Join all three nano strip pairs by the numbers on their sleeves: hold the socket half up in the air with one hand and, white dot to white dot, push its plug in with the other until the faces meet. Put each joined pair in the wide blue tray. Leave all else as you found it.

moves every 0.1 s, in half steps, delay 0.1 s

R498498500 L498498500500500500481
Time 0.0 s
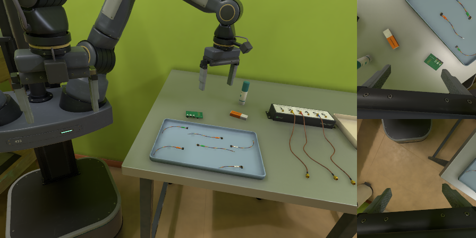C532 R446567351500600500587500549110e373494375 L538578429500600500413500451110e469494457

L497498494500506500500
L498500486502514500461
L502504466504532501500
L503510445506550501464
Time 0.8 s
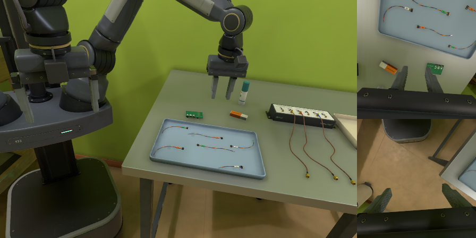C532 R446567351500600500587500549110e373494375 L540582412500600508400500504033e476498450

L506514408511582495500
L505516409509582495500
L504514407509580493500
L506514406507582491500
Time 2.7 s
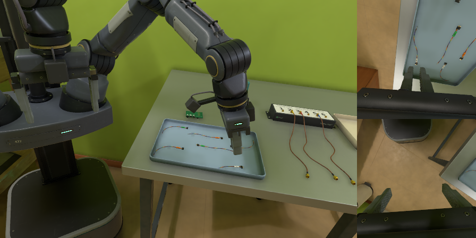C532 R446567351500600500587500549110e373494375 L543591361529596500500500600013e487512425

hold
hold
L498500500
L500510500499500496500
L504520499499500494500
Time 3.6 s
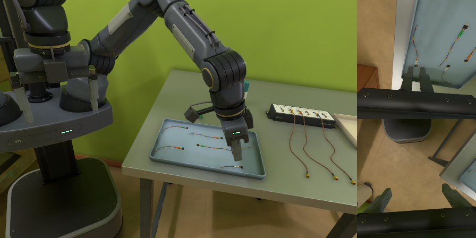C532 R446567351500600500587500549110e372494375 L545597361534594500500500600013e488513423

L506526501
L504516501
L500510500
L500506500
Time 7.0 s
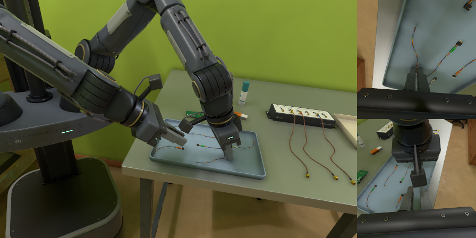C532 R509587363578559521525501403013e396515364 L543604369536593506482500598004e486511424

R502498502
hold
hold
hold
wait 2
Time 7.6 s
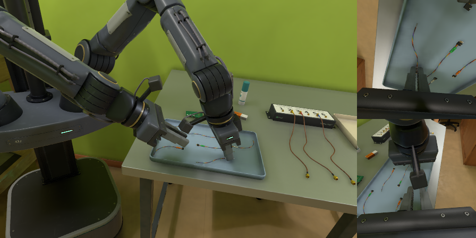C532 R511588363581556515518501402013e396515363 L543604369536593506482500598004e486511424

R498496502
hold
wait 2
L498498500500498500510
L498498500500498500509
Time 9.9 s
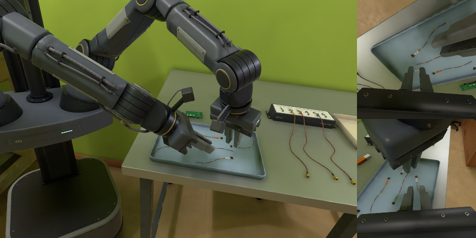C532 R529594366581557515518501402013e410528372 L544594373519594527418500558013e486515417

R506500501 L508492519496420501500
L506494515496420501500
L508494515496418501500
L508494513496418501500
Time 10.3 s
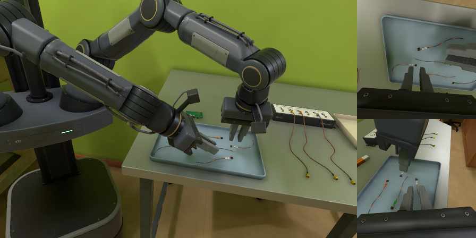C532 R531595367581556515518500402013e413531374 L546593377501596529400500503013e489522413

L508494513496420499500
L507494511496418499500
L507492511496420497500
L507494511498420496500
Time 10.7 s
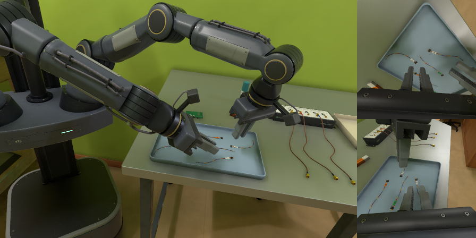C532 R531595367581556515518500402013e413531374 L549592379486596523415500447013e494529413

L509492511498420496500
L509494509498422496500
L509492507498426496500
L507494505498440496500
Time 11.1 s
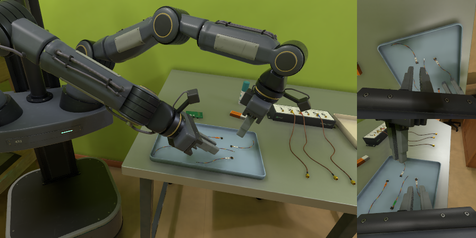C532 R531595367581556515518500402013e413531374 L551591381479597511456501410013e497530416

L504496503498460498500
L502496504500478498500
hold
L496498502500498500500
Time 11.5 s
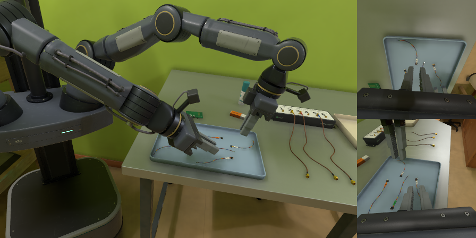C532 R531595367581556515518500402013e413531374 L552591381478598505481500402013e498529419

L496498501
hold
hold
R506504503 L494508501500500502500
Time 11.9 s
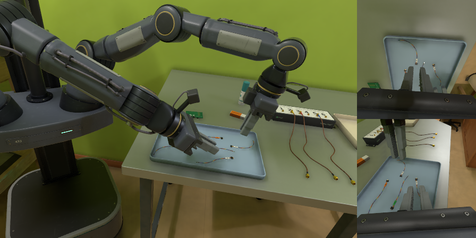C532 R531595367581556515518500402013e413531374 L552591381478597504481500402013e498529419

R517510504 L492520503501498506500
R527518507 L488534503501498508500
R533522508 L486540504501496508500
R534522510 L486540502501498508500
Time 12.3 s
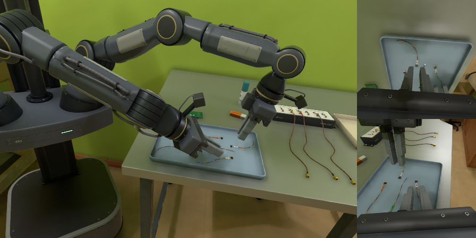C532 R536598367581556515518501402013e416535375 L551596382474596505482500402013e499531419

R529520508 L488536502501498508500
R521514505 L488526502
R512508502 L490516501
R504502501 L494508501
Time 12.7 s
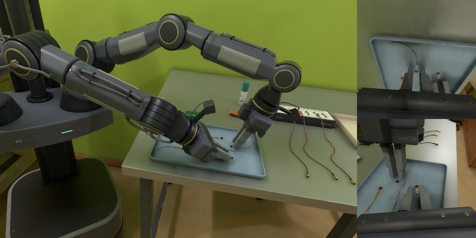C532 R542602369581556515518500402013e421545379 L549603382470595505484500401013e500534418

R500504502 L496506501
R498502500
hold
hold
hold
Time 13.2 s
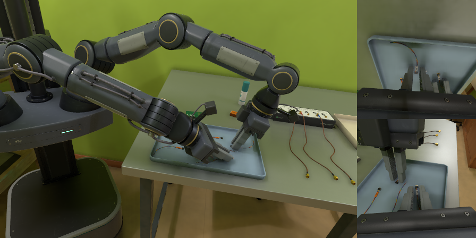C532 R542603369581556515518500402013e421548379 L549604382470595505484500401013e500534419

R496500501500500500487 L498500502500500500487
hold
hold
hold
hold
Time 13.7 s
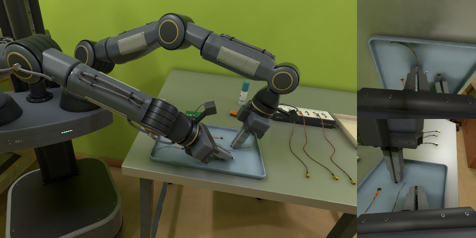C532 R542603369581556515518500402004e421548379 L549604382470595505484500401004e500534419

hold
L496498501
R496492502 L496490501
R496480502 L496478501
R496456502 L498456500
R494438503498502500500 L496438499500498500500
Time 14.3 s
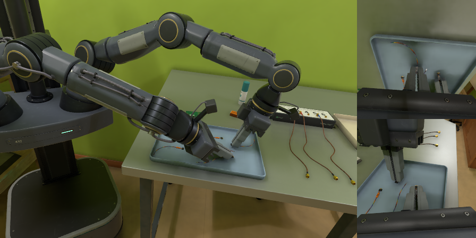C532 R542602369581556515518501402004e421547379 L549602382470595505484500401004e500534419

R481434512500506500500 L493430495502490500500
R465440525500512500500 L489432491500482500500
R448452537500518500500 L482446488500480500500
R439462544498522500500 L474462489500482500500
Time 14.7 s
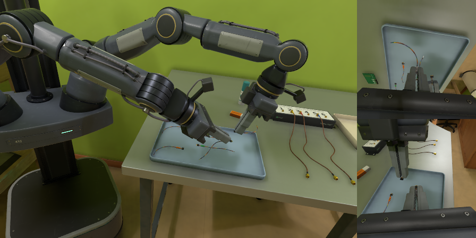C532 R538588372582556510512500401004e417535382 L548588380470595502492500400004e498531419

R454476538500520500500 L471482494500488500500
R475482527500516500500 L474492499
R500492514 L480498501
R513496506 L486500500
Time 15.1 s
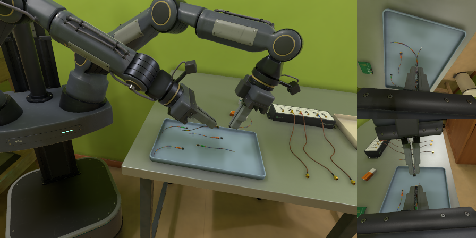C532 R530584379583556500500500400004e411520392 L543585379469595500499500400004e495524421

R514500502 L492498501
R510498501
hold
hold
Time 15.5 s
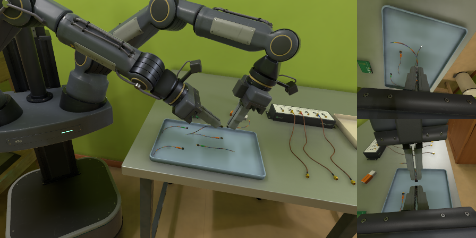C532 R533584379583556500500500400004e413522395 L542585379469595500499500400004e494522421

hold
hold
hold
hold
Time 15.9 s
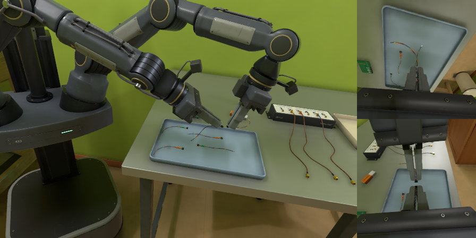C532 R533584379583556500500500400004e413522395 L542585379469595500499500400004e494522421

R496498499
hold
hold
hold
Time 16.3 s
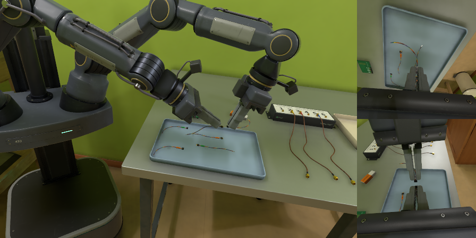C532 R533584379583556500500500400004e413522395 L542585379469595500499500400004e494522421

hold
R502498502
R504498503
R506498503
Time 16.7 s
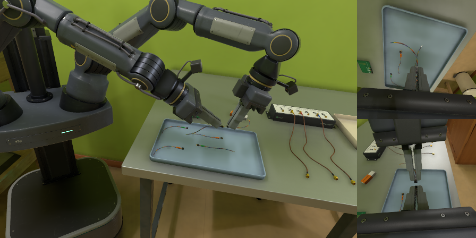C532 R534584379583556500500500400004e413522395 L542585379469595500499500400004e494522421

R504496501
hold
R498498502
hold
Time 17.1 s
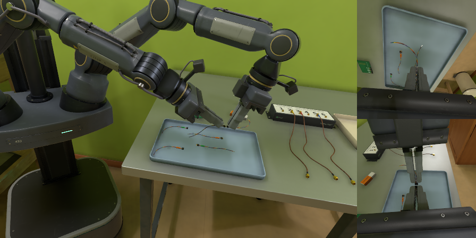C532 R535584379583556500500500400004e414524396 L542585379469595500499500400004e494522421

hold
hold
hold
hold
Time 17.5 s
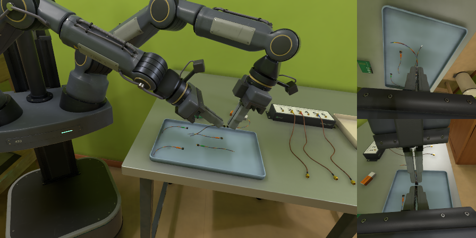C532 R535584379583556500500500400004e414524396 L542585379469595500499500400004e494522421

R498498500
R500498500
hold
hold
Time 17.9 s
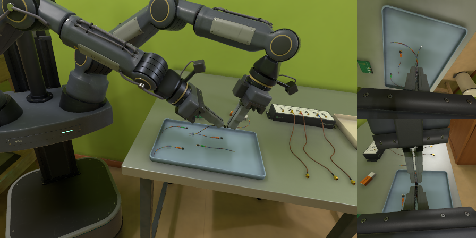C532 R535584379583556500500500400004e414524396 L542585379469595500499500400004e494522421

R498498500
hold
R500498500
hold
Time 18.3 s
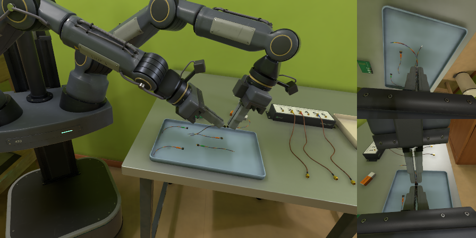C532 R535584379583556500500500400004e414524396 L542585379469595500499500400004e494522421

hold
hold
hold
hold
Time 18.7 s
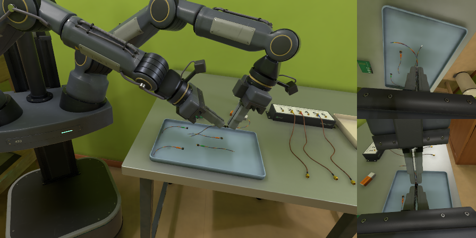C532 R536584379583556500500500400004e415525396 L542585379469595500499500400004e494522421

R500498500
R504498501
R508498501
R510498501
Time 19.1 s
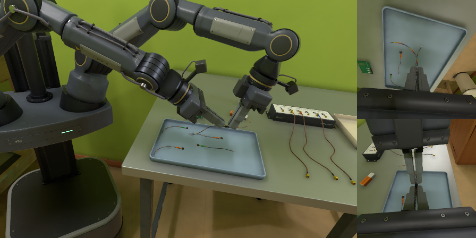C532 R536584379582557500500500400004e415525397 L543585379470595500499500400004e494522421

R512498500
R512496500
R514496500
R512496500
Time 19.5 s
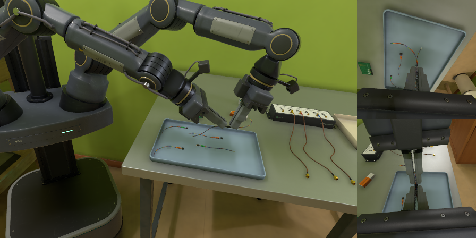C532 R538584379582557500500500400004e416527397 L544585379472596500500500400004e494522421

hold
hold
hold
R502496502
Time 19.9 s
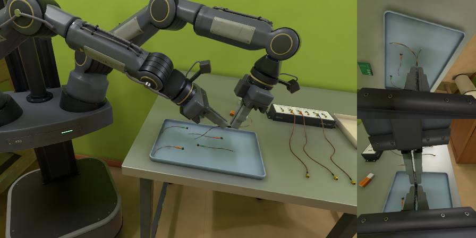C532 R538584379582558500500500400004e417528397 L544585379472596500500500400004e494522421

R494496501
R490496501
R488496502
hold
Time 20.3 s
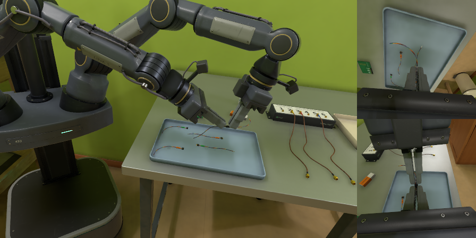C532 R536584379582557500499500400004e415526397 L542585379470595500499500400004e494522421

hold
hold
hold
hold
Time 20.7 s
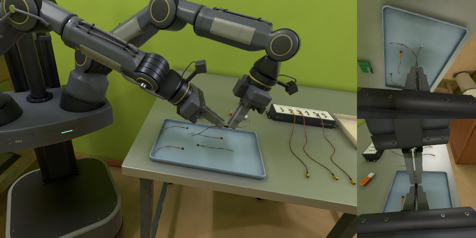C532 R536584379583556500499500400004e415525397 L542585379469595500499500400004e494522421

hold
hold
hold
hold
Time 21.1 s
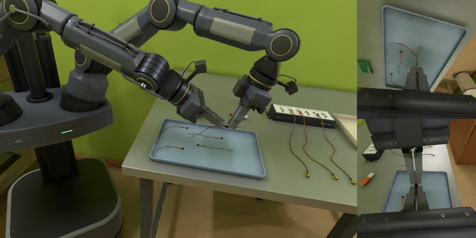C532 R536584379583556500499500400004e415525397 L542585379469595500499500400004e494522421

hold
hold
L498500500500500500510
L498500500500500500509
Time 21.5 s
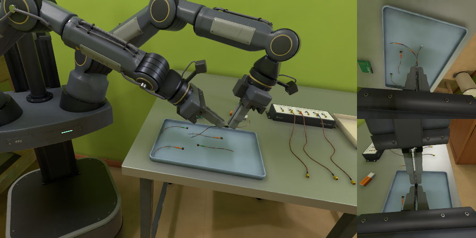C532 R536584379583556500499500400004e415525397 L542585379469595500499500400004e494522421

hold
hold
hold
hold
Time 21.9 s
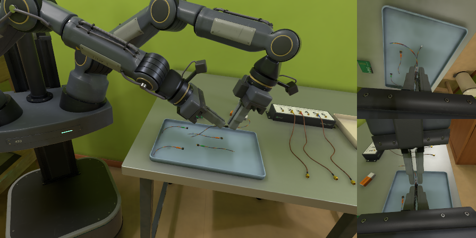C532 R536584379583556500500500400004e415525397 L542585379469595501499500400013e494523421

hold
hold
L496496501
L498490500
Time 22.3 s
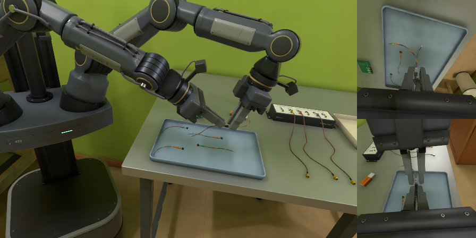C532 R536584379583556500500500400004e415525397 L542585379469595501499500400013e494523421

L500484502
R501506494500498500500 L502472502
R506518483500492500500 L504460501500500498500
R516540468500484502500 L496460501499506494500
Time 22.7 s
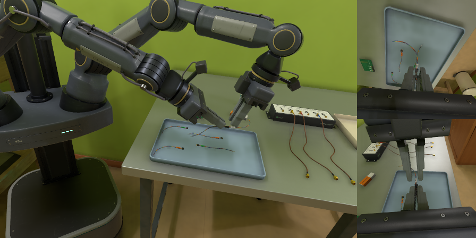C532 R537585379583556500500500400004e415525396 L543581379469595500499500400013e494523421

R523556457500476502500 L486466502501512490500
R521562457500476502500 L474478501500518484500
R514554468500482500500 L468488502497522480500e461440529
R508542483500490500500 L468494504498520482500
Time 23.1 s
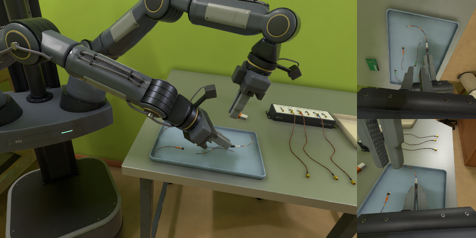C532 R541596370580558512515500401004e420539384 L540576379477597503490500401013e490517422

R503530494 L476496503498514488500
R500516498 L488500502499506494500
R496510501 L494498501
R496504501
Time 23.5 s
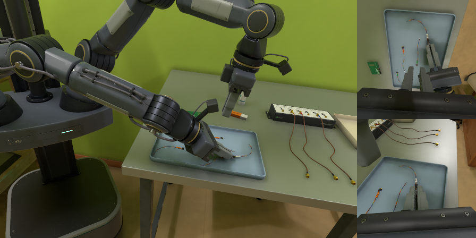C532 R542602369580558515518500402004e422548380 L537576380485599503481500402013e485509427

hold
hold
hold
R496498502500500500510
R496498502500500500509
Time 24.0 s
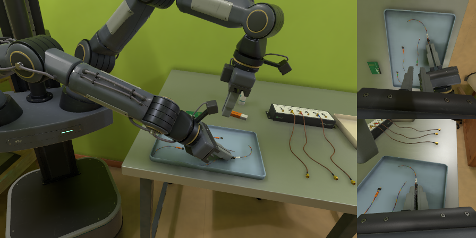C532 R542603369580558515518500402004e422548380 L536576380485599503481500402013e484508427

hold
hold
R496494501
R494488499
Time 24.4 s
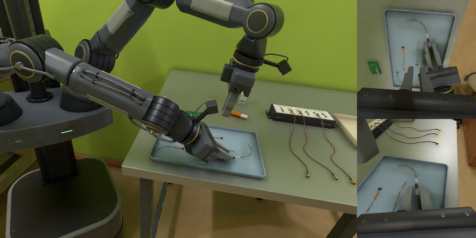C532 R542603369580558515518500402013e422548380 L536576380485599503482500402013e485508427

R488476500
R482462500
R474454505500502500500
R462460517500506500500
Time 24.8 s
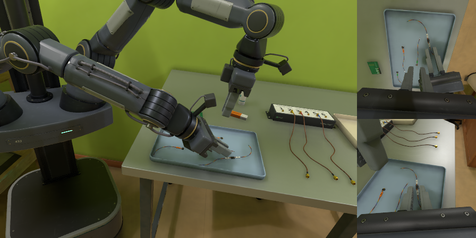C532 R540597369580558515518500402013e420543380 L536576380485599503482500402013e485508427

R448470537500510498500
R435486559500514498500
R426498570500518500500 L494504501
R419504579500522500500 L486516502
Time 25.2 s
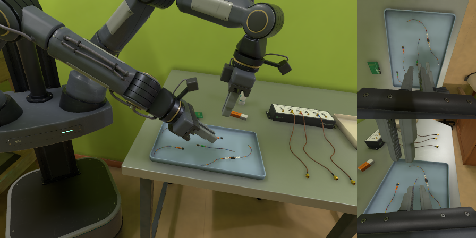C532 R529593377582557508510500400013e413526382 L536576380485599503482500402013e485509427

R419506579500522500500 L472534502
R418506581500522500500 L458556503
R419506579500522500500 L452564504
R424506572500520500500 L462550505
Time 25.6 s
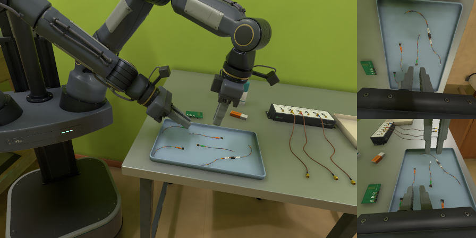C532 R513593394582557495494500400013e404512388 L531585380485599503481500402013e483507428

R437506560500516500500 L474530503
R455504542500512500500
R475502523500508500500
R489500509
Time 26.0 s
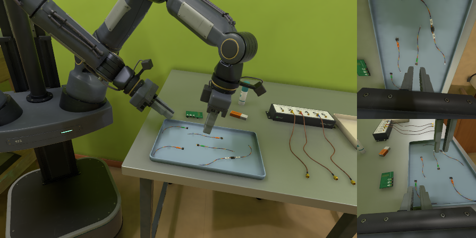C532 R502594404582556487484500401013e400507396 L526590380485599503482500402013e482505429

hold
hold
R508504499 L496510501500502502500
R518512498 L494522501501504506500
